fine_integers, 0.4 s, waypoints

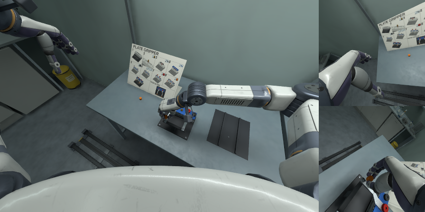R 408 -32 127, 1 1 -100, 22 98 1, 9, tips 14 34 124, 24 58 126, 6 58 125, -10 43 56, -22 42 51. L 472 336 413, 0 0 -100, -100 0 0, 96, tips 15 12 123, 21 -106 124, 4 -106 125, -13 -107 122, -28 -104 102. Camera 122 0 628, 58 1 -82, 1 -100 0
40779,-3216,12721,3466,31157,156,921,1430,3374,12408,2400,5770,12571,565,5821,12495,-1046,4263,5573,-2198,4189,5085,47206,33636,41301,22226,-22196,5,9600,1504,1198,12309,2111,-10566,12424,401,-10619,12530,-1256,-10691,12154,-2814,-10437,10222

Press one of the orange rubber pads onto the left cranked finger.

40795,-3303,12498,3486,31176,111,0,1536,4494,12102,2288,5080,12280,565,5416,12294,-1072,4250,5568,-2112,4074,5220,47246,33620,41280,22223,-22196,0,9600,1503,1198,12309,2112,-10566,12424,401,-10619,12530,-1256,-10691,12154,-2815,-10437,10222
